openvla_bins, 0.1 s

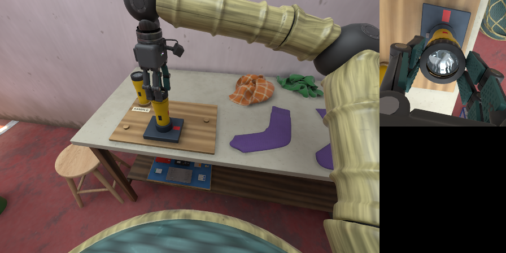R -102 -119 506, 0 70 71, -27 68 -68, 57. Camera 485, 0 -70 -72

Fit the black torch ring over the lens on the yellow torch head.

128 129 129 128 128 128 120
